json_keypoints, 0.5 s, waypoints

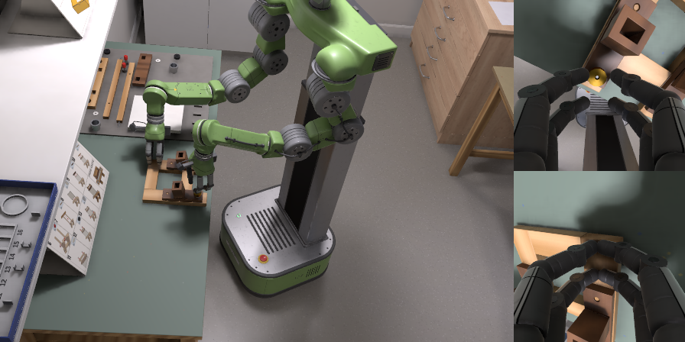R 540 -100 33, 18 37 -91, -40 -82 -41, 0, tips 18 -8 145, 18 5 145, -18 5 144, -18 -7 146. L 457 103 94, 8 -4 -100, 4 -100 5, 21, tips 18 19 147, 18 -19 147, -18 -18 147, -18 18 146. Base. Camera 945 1208 1579, -36 -55 -76, -89 44 10
{"right": {"points": [518.2, -143.7, 142.5, 543.9, -91.7, 37.0, 535.9, -108.0, 28.9], "thumb": [18.2, -8.0, 145.5], "index": [18.4, 4.9, 144.6], "middle": [-18.4, 5.3, 144.4], "ring": [-18.4, -7.5, 145.9]}, "left": {"points": [447.4, 108.4, 213.6, 457.8, 82.5, 95.0, 456.2, 123.8, 93.1], "thumb": [18.2, 18.6, 146.8], "index": [18.4, -18.8, 146.9], "middle": [-18.4, -18.4, 146.6], "ring": [-18.4, 18.4, 146.4]}, "base": [0.0, 0.0, 0.000]}

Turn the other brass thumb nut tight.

{"right": {"points": [517.8, -143.8, 139.4, 543.3, -91.6, 33.8, 535.0, -108.4, 25.5], "thumb": [18.2, -5.1, 144.3], "index": [18.4, 6.0, 144.5], "middle": [-18.4, 6.3, 144.2], "ring": [-18.4, -4.1, 144.0]}, "left": {"points": [440.6, 91.9, 256.3, 463.2, 70.7, 138.4, 435.9, 102.1, 135.0], "thumb": [18.2, 18.8, 146.8], "index": [18.4, -18.2, 146.8], "middle": [-18.4, -18.5, 146.5], "ring": [-18.4, 18.7, 146.4]}, "base": [0.0, -0.1, 0.000]}
